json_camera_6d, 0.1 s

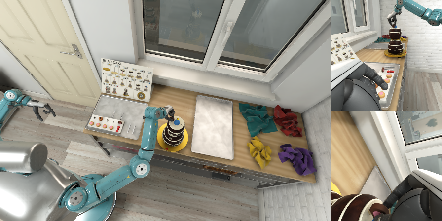R 39 49 1078, 40 61 68, 39 -79 48, 1, tips 16 35 125, 16 58 126, 6 44 67. L -767 43 1114, 29 87 40, -93 35 -11, 44, tips 15 -6 124, 15 -87 126, 6 -44 75. Base. Camera 1263, 7 -49 -87
{"right": {"position": [0.039, 0.049, 1.078], "rotation": [-0.831, -0.074, 0.551, 0.388, -0.788, 0.479], "gripper": 0.001, "thumb": [0.016, 0.035, 0.125], "index": [0.016, 0.058, 0.126], "middle": [0.006, 0.044, 0.067]}, "left": {"position": [-0.767, 0.043, 1.114], "rotation": [0.238, 0.336, -0.911, -0.928, 0.355, -0.112], "gripper": 0.044, "thumb": [0.015, -0.006, 0.124], "index": [0.015, -0.087, 0.126], "middle": [0.006, -0.044, 0.075]}, "base": [0.000, 0.000, 0.000]}

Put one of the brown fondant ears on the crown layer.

{"right": {"position": [0.039, 0.052, 1.082], "rotation": [-0.831, -0.074, 0.551, 0.387, -0.788, 0.479], "gripper": 0.000, "thumb": [0.016, 0.041, 0.123], "index": [0.017, 0.051, 0.124], "middle": [0.006, 0.044, 0.066]}, "left": {"position": [-0.767, 0.043, 1.115], "rotation": [0.238, 0.336, -0.911, -0.928, 0.355, -0.112], "gripper": 0.044, "thumb": [0.015, -0.006, 0.125], "index": [0.015, -0.087, 0.125], "middle": [0.006, -0.044, 0.075]}, "base": [0.000, 0.000, 0.000]}
